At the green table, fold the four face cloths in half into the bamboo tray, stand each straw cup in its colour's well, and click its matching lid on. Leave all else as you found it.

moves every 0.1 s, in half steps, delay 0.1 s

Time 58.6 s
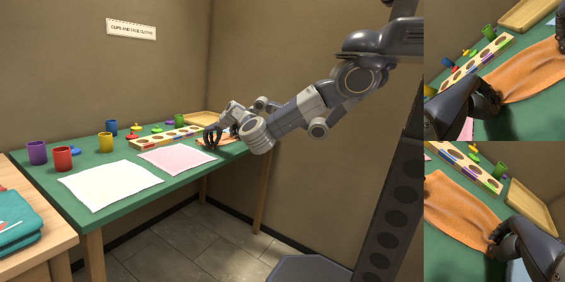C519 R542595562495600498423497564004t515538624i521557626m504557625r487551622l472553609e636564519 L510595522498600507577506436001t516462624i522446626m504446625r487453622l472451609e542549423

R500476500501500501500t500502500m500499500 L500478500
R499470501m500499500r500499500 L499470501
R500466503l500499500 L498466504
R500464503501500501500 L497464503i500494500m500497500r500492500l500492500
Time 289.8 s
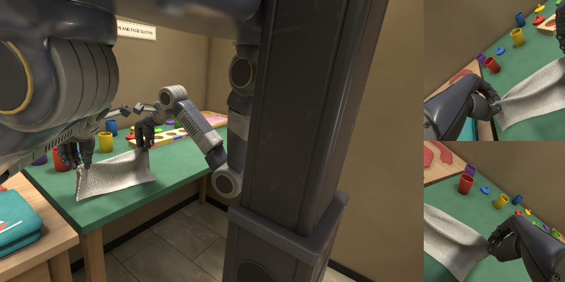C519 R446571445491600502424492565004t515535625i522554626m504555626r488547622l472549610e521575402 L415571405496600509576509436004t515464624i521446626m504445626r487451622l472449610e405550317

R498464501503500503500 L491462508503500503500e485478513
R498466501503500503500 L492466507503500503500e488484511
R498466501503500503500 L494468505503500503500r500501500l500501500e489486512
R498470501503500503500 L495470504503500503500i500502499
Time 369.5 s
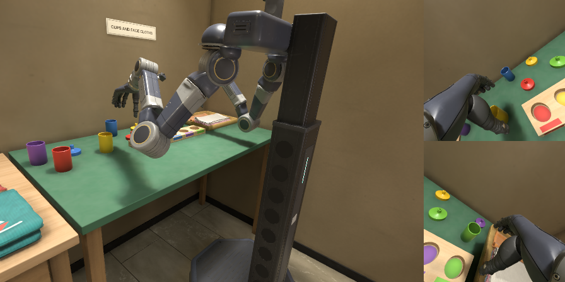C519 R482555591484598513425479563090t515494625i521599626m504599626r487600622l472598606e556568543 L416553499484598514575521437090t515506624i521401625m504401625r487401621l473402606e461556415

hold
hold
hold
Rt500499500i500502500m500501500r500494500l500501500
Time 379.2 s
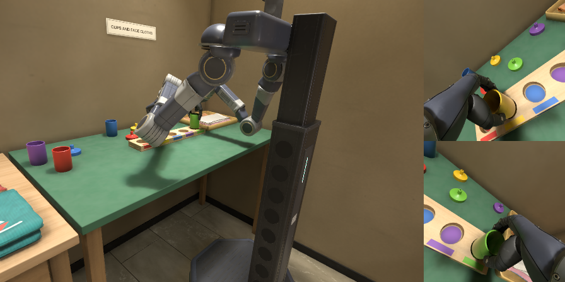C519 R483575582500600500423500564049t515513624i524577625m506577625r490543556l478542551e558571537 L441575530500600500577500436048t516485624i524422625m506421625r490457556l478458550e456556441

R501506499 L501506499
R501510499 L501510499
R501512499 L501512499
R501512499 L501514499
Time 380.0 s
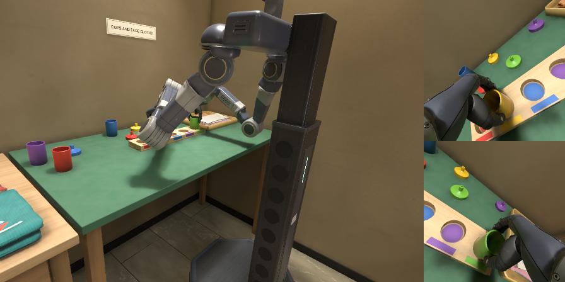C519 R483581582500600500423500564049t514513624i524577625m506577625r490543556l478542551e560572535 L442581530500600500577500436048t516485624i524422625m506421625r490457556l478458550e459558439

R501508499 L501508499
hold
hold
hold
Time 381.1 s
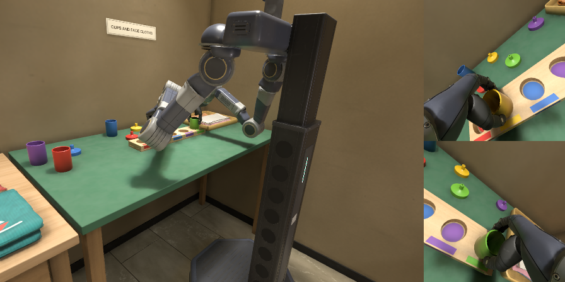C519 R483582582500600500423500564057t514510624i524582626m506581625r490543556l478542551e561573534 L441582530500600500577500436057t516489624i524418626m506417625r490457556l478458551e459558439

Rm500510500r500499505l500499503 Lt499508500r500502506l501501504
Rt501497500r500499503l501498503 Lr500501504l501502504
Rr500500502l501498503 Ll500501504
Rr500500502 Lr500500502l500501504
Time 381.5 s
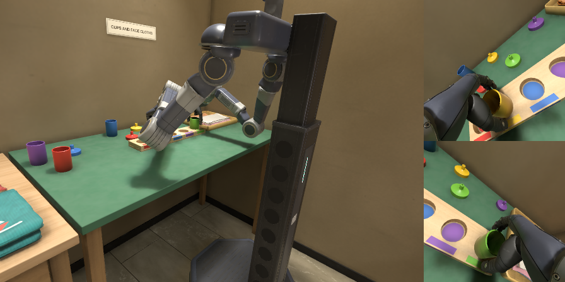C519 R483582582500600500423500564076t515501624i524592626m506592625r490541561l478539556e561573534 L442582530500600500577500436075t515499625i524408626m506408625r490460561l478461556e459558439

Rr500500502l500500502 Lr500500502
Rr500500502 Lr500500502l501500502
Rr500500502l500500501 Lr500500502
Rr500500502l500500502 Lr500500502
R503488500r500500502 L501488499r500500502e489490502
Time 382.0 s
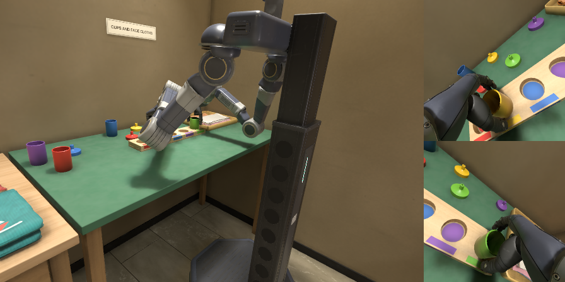C519 R483582582500600500423500564076t515501624i524592626m506592625r490541564l478539559e561573534 L442582530500600500577500436076t515499625i524408626m506408625r490460565l479461560e459558439

R503470500r500500502 L501470499
R501458499 L501458499
R500454497 L500456500
R503458503 L487456501
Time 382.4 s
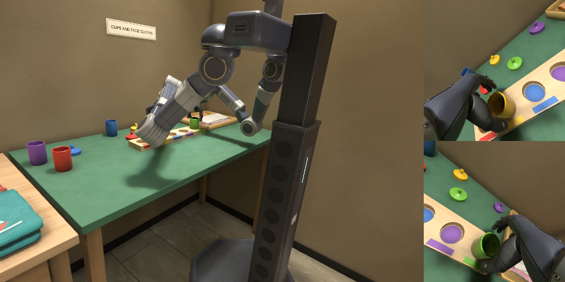C519 R483574582500600500423500564076t515501624i524592626m506592625r490541566l478539560e558571538 L441574530500600500577500436076t515499625i524408626m506408625r490460566l479461560e456555441

R504462510 L467458505
R507470517 L448466511
R508478525 L434478513
R510484529 L427488514e477470507
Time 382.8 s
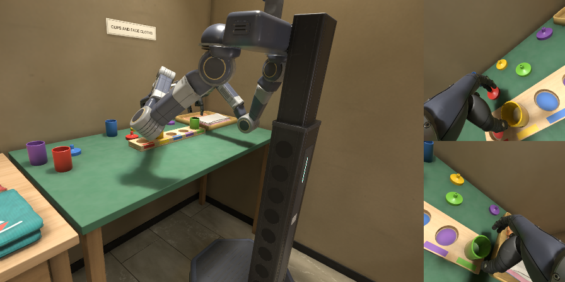C519 R484568585500600500423500564076t515501624i524592626m506592625r490541566l478539560e555569541 L433567532500600500577500436076t515499625i524408626m506408625r490460566l479461560e452551443

R512488529 L425494516501500501500e478470506
R512492529 L423496515503500503500
R512496532 L423498515504500504500
R513496536 L424500517
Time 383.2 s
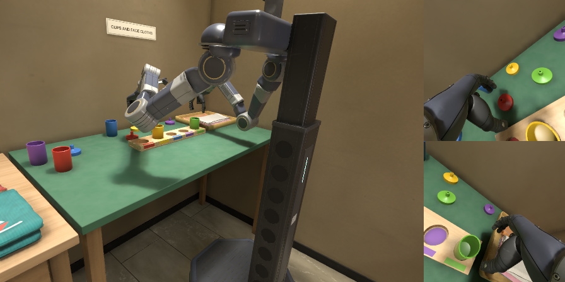C519 R487566593500600500423500564076t515501624i524592626m506592625r490541566l478539560e554567545 L413566536499600501577501436076t515499625i524408626m506408625r490460566l479461560e447544446

R513496536 L422500518504500504500
R515496535 L424500517504500504500
R516496534 L430500514504500504500
R516496534 L435500515502500506500e489472521
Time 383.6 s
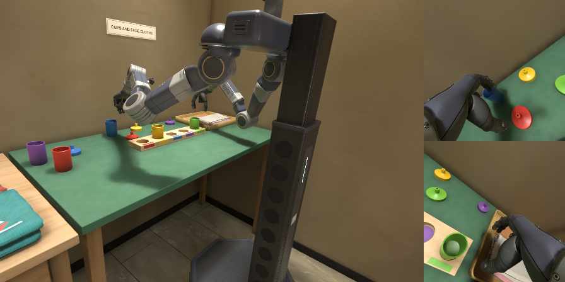C519 R489565600500600500423500564076t515501624i524592626m506592625r490541566l478539560e554566548 L398567539497600503577504436076t515499625i524408626m506408625r490460566l479461560e445540449

R518498532 L441502515504500504500e489472523
R518498529 L447506513
R517498528 L454516512503500503500
R517500525e509494516 L461522511
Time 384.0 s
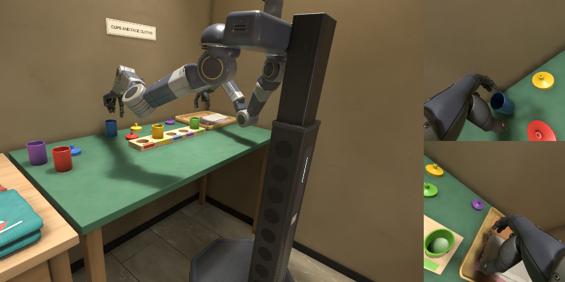C519 R493565607500600500423500564076t515501624i524592626m506592625r490541566l478539560e554565551 L385568543495600504576507436076t515499625i524408626m506408625r490460566l479461560e443534454

R517500522 L467522508501500504500
R512498516 L477516504
R505498506 L491506502
hold
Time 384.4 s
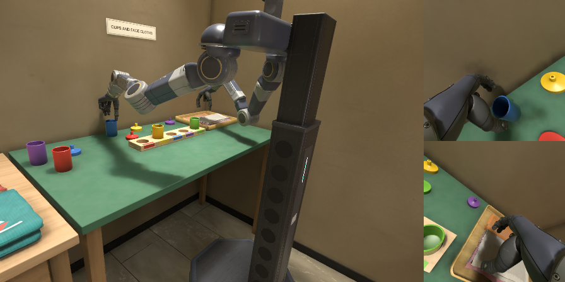C519 R495565612500600500423500564076t515501624i524592626m506592625r490541566l478539560e556564553 L378573545493600505576508436076t515499625i524408626m506408625r490460566l479461560e443532458

hold
hold
R501498499
L501502499
L501510499
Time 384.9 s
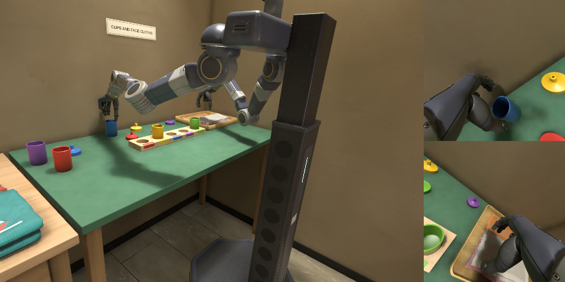C519 R495565612500600500423500564076t515501624i524592626m506592625r490541566l478539560e556564553 L378573545493600505576509436076t515499625i524408626m506408625r490460566l479461560e443532459

L503522497500500497500
L502532496499500496500
L500536497497500497500
L501534499
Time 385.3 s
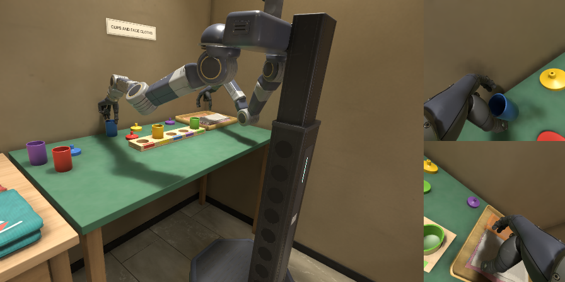C519 R495565612500600500423500564076t515501624i524592626m506592625r490541566l478539560e556564553 L378579545495600504576506436076t515499625i524408626m506408625r490460566l479461560e444533460

L503526497499500499500
L503514497
hold
hold
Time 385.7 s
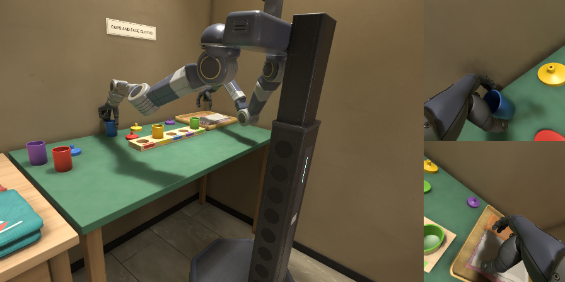C519 R495565612500600500423500564076t515501624i524592626m506592625r490541566l478539560e556564553 L378583545496600503576505436076t515499625i524408626m506408625r490460566l479461560e445534461

hold
hold
hold
L500496497
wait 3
Lt500492500i500508500m500508500
Lt500489500i500511500m500512500
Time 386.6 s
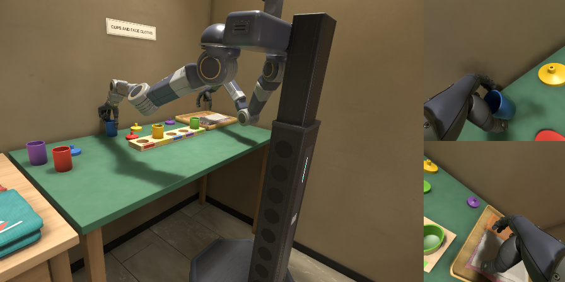C519 R495565612500600500423500564076t515501624i524592626m506592625r490541566l478539560e556564553 L378583545496600503576505436072t515497625i524410626m506409625r490460566l479461560e445534461

Lt500489500i500511500m500512500
Lt500490500i500511500m500511500
Lt500492500i500505500m500505500
Lt500501500i499500500m500501500
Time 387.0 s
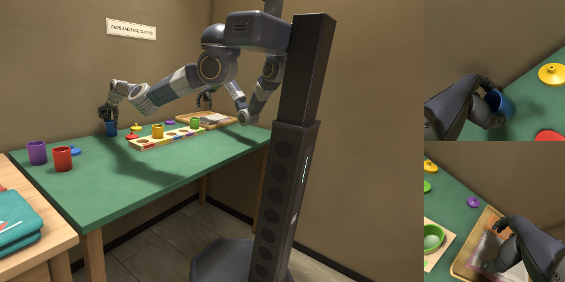C519 R495565612500600500423500564076t515501624i524592626m506592625r490541566l478539560e556564553 L378583545496600503576505436050t515487625i524423626m506421626r490460566l479461560e445534461

Lt500496499i499501499m500503499r500500499l500500499
Lt500490498i499505499m500506498r500500497l500500497
Lt501486498i500507499m500507498l501500497
Lr500500497
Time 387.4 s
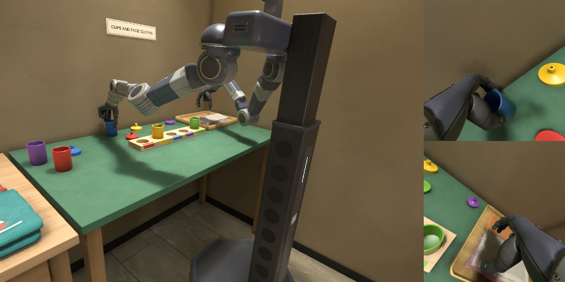C519 R495565612500600500423500564076t515501624i524592626m506592625r490541566l478539560e556564553 L378583545496600503576505436049t515487624i523423625m506422625r490460564l479461558e445534461

L503498497t501485498i500508499m500509498r500500497l501499497
hold
Lr500500497l500500498
Lr500499497l500500498
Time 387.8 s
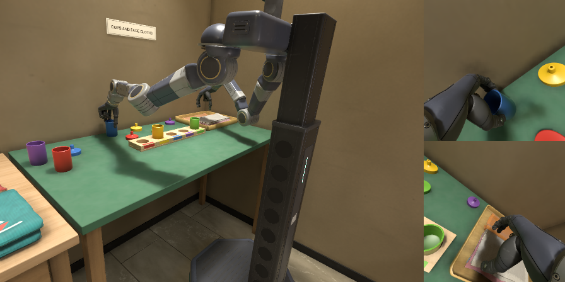C519 R495565612500600500423500564076t515501624i524592626m506592625r490541566l478539560e556564553 L378583544496600503576505436049t515487624i524424625m507422625r490460560l479460555e445534461

hold
L503488497
L504470496r500499498l500499498
L509456495
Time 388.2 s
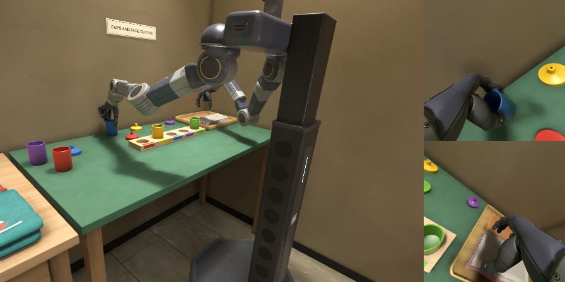C519 R495565612500600500423500564076t515501624i524592626m506592625r490541566l478539560e556564553 L378582544496600503576505436049t515487624i524424625m507422625r490459558l479460553e445534461

L514454495
L521460497i499507499r499499499l500499499
L531464502e495494491
L545470505e496500490
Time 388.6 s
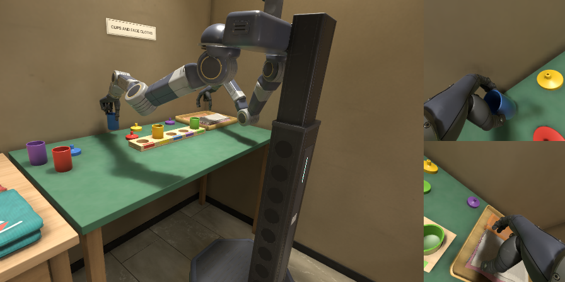C519 R495565612500600500423500564076t515501624i524592626m506592625r490541566l478539560e556564553 L381573544496600504576505436049t515487624i524424625m507422625r490458556l478459551e443533458

L560472511e500508494
L573478516e506512498
L580482517e507512502
L583490518
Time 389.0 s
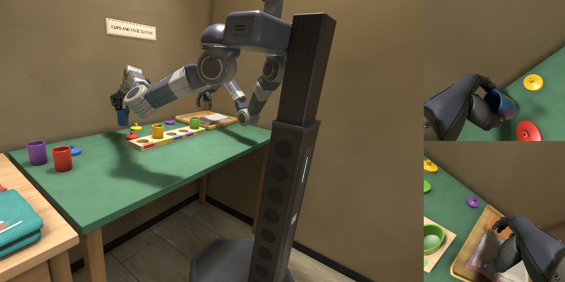C519 R495565612500600500423500564076t515501624i524592626m506592625r490541566l478539560e556564553 L397567548496600504576506436049t515487624i524424625m507422625r490458556l478458551e444536456

L581498519
L580498520
L582500520
L584500519
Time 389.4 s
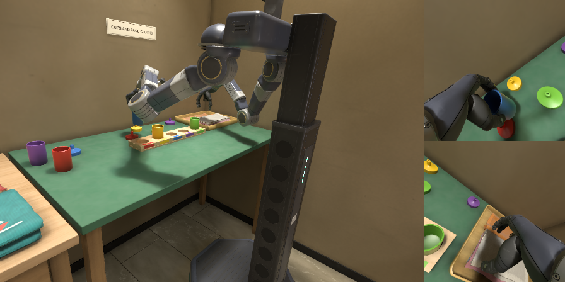C519 R495565612500600500423500564076t515501624i524592626m506592625r490541566l478539560e556564553 L415567552496600503576506436049t515487624i524424625m507422625r490458556l478458551e447540458

L583502518e512506519
L579500510
L574500501
L571504493
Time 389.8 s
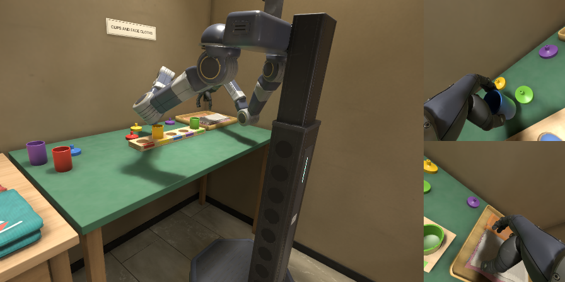C519 R495565612500600500423500564076t515501624i524592626m506592625r490541566l478539560e556564553 L430567555496600503576505436049t515487624i524424625m507422625r490458556l478458551e449541460

L570504486
L568506480
L562508477e510516494
L554510476e509514492
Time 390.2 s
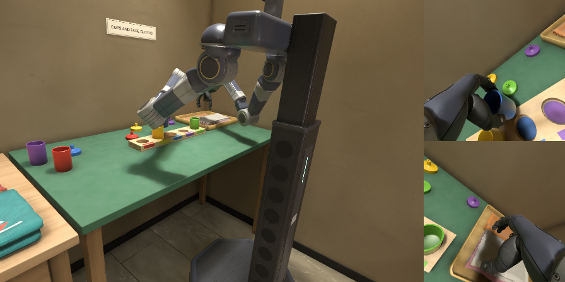C519 R495565612500600500423500564076t515501624i524592626m506592625r490541566l478539560e556564553 L446569552496600503576506436049t515487624i524424625m507422625r490458556l478458551e453546460

L544512477e509516492
L531518481e510516491
L522528483e512518487
L513524488
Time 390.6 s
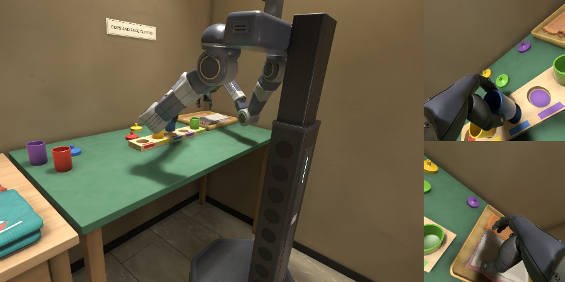C519 R495565612500600500423500564076t515501624i524592626m506592625r490541566l478539560e556564553 L455573547496600503576505436049t515487624i524424625m507422625r490458556l478458551e455551457

L507512493
hold
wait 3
L499498499
hold
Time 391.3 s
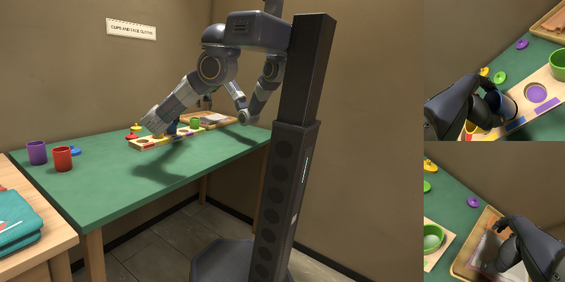C519 R495565612500600500423500564076t515501624i524592626m506592625r490541566l478539560e556564553 L455575547496600503576505436049t515487624i524424625m507422625r490458556l478458551e456552457

hold
hold
L501504499
L504506499
L504510499
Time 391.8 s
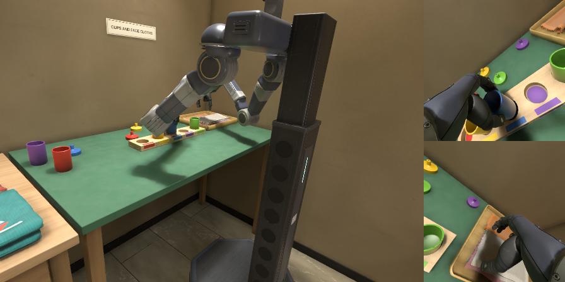C519 R495565612500600500423500564076t515501624i524592626m506592625r490541566l478539560e556564553 L455575547496600503576505436049t515487624i524424625m507422625r490458556l478458551e456552456

L501512499
L500512497
L500512497
L501512499
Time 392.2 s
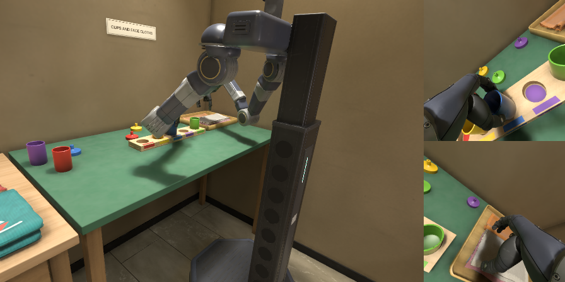C519 R495565612500600500423500564076t515501624i524592626m506592625r490541566l478539560e556564553 L455578547496600503576505436049t515487624i524424625m507422625r490458556l478458551e457553456

L501512499
L501510499
L500508497
L500504497
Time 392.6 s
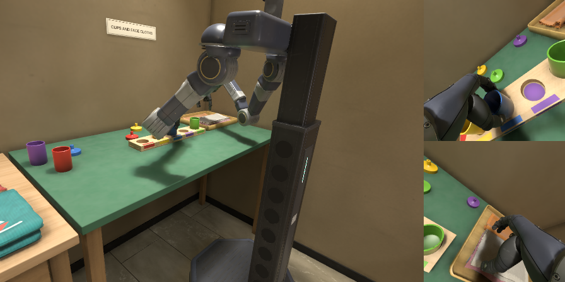C519 R495565612500600500423500564076t515501624i524592626m506592625r490541566l478539560e556564553 L456581547496600503576505436049t515487624i524424625m507422625r490458556l478458551e458554455

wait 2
Lt500492500i499503500m500504500
Lt500501500i500501500m500501500
Lt500501500i500499500m500499500
Lt500502500i500497500m500497500
Lt500503500i500496500m500496500
Lt500507500i500491500m500492500r500501502l500501501
